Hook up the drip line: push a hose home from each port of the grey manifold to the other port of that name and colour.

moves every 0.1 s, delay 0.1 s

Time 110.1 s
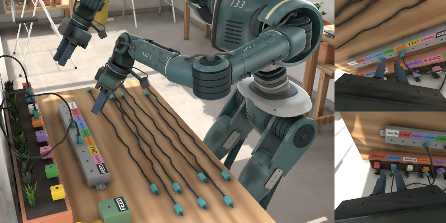C528 R416628573452585481564519426024e467572654 L451648527457590495475483405024e524597473

R511500515516489494500 L514494484492509487500
R511500514515489494500 L513493484492508487500
R511502514515489494500 L513495484491508487500
R510502513515489495500 L513496484491508487500
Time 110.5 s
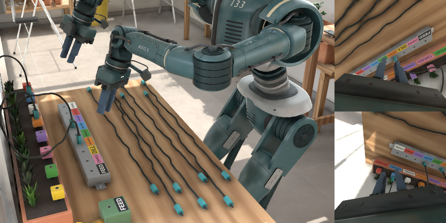C528 R421629579461592493577528443024e467570653 L456645520473596488460477411024e524592473

R510503514516489495500 L513498483492508487500
R510504514516489495500 L514499483492508488500
R510506514516489494500 L514500482492508488500
R509507515515490494500 L515501482492508487500
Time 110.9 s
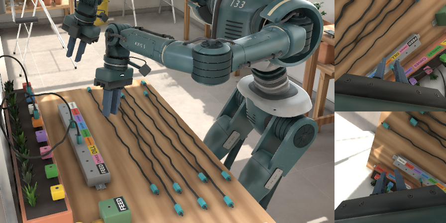C528 R425630585468595508587532463024e467568650 L462644513488597479445476420024e524589473

R508509515515490494500 L515503481492508487500
R507511515515489495500 L515504481491508487500
R507513514515489495500e499498491 L515506480491508488500
R507514514515489495500 L516507480492508488500e500497500
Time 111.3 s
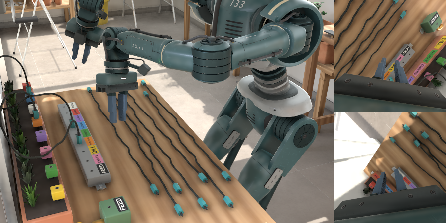C528 R428635591473593524594531485024e467568647 L468646505503594467432478430024e523588474

R506515515516489495500 L517509478492508487500e501496499
R505518515516489494500 L516510478492508487500e500495500
R504520515515489494500 L516512478492508488500e499493501
R504522515515489495500 L517514478492509488500e500491501
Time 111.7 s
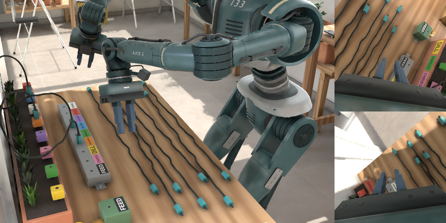C528 R430642598476588540597524506024e465568643 L475650496515588456421484441024e524586473

R504524515515489495500 L517516477492509488500e499492502
R503525515515490495500 L517516478492508488500e499499501
R502525514514490495500 L516516478492507489500e500502500
R502527513513490495500 L515517480493506490500
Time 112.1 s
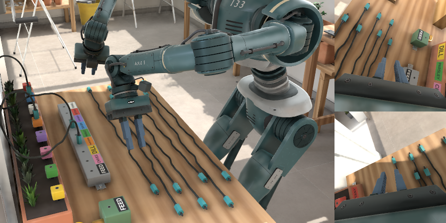C528 R432652604475580554596513525024e464573638 L482657486523579443412492452024e524585473

R501526511512491496500 L512515483494505492500
R500520509510493497500 L510512487496504493500
R500518508508494497500 L509512488497504494500
R499513505505496498500 L506508491497503496500
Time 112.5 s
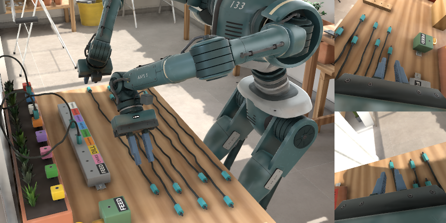C528 R432661608472573563593503537024e462579634 L487662480527572437409498459024e524588473

R500510504504497499500 L505506494498502497500
R500505502
hold
hold
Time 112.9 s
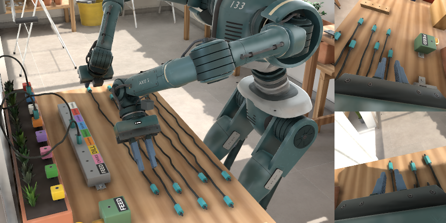C528 R432664609471571565592501540024e462581632 L488664479528570435408500461024e524589473

hold
R497504508e499506507 L504504492
R494508516e499512516 L507508483
R493512520500500499500e500514520 L509512480
R493515517e500515514 L509514482
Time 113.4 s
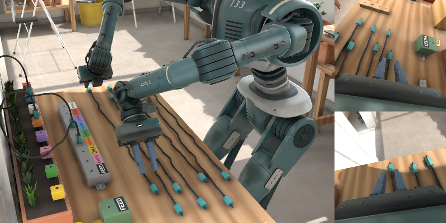C528 R431666613471571565592501540024e462585638 L490666474528570435408500460024e527589470

R495515511e500513508 L506515487500500501500
R497514507e500512505 L504514491
R499511504e500511504 L502511496
R499507502e500509503 L501507498
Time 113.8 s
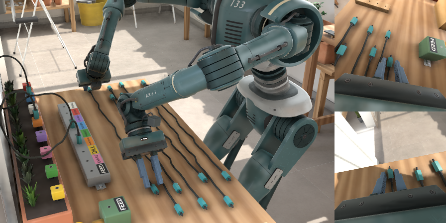C528 R429672618472571565592500540024e462590640 L492672469528571435408499460024e528592468

Re500506502 Le500504500
hold
hold
hold
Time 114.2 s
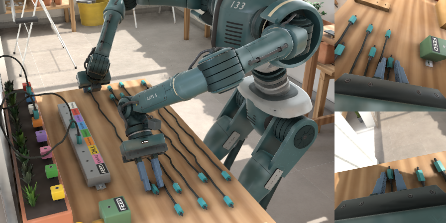C528 R429673618472571565592500540024e462591641 L492672469528571435408499460024e528592468

R500502500500500500476 L500503500500500500476
hold
hold
hold
hold
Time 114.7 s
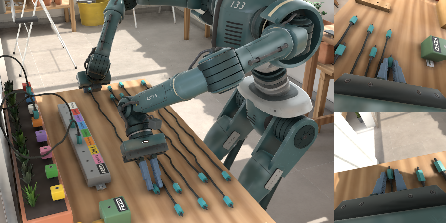C528 R429673618472570565592500540019e462591641 L493672469528570435408500460014e528592469

hold
hold
hold
R499495499497502501500 L497495501502499503500
R498482498493505503500 L495481504505497506500
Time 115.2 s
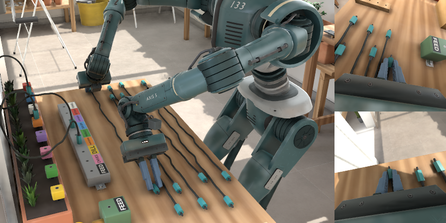C528 R429672618472571565592500540014e462591641 L493672470528570435408500460014e529592468

R496468496490508504500 L493466507507494510500
R495461494487510505500 L491458510508492512500e516474488
R491460492486511506500 L487456511509491513500e515475490
R488462491485512506500 L485457511510491514500e515479491
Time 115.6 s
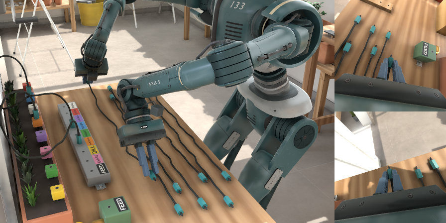C528 R427659616474579556595511527014e464583649 L489658472522580445413491452014e535583463

R486463491485512506500 L484458510510491514500e515482492
R484462490485512506500 L482459510510492514500e513483494
R482464489485512506500 L480460510511492514500e509485497
R481466488485511506500 L479463511511491514500
